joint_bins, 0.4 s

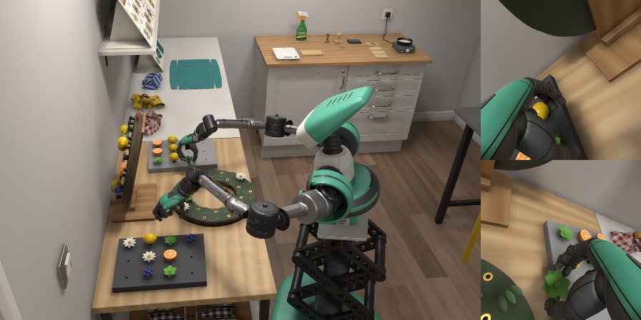R joints 91 22 -66 71 45 -82 51, 694 -99 101, 0 0 -100, 99 -15 0, 41, tips 15 18 124, 24 73 126, 6 74 125, -10 41 58, -21 40 53. L joints 124 57 -112 97 68 -68 66, 617 295 102, 1 0 -100, -93 -36 -1, 62, tips 15 -8 124, 24 -85 125, 6 -85 125, -10 -41 64, -21 -39 59. Torso joints 195. Base. Camera 33 1542 1271, 21 -81 -56, -97 -26 2

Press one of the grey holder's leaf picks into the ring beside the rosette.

129 98 125 129 120 119 144 69 128 128 128 128 128 128 128 128 128 127 129 127 128 129 127 110 125 138 60 171 169 17 165 128 128 128 128 128 128 128 128 128 128 128 130 128 128 128 128 128 128 128
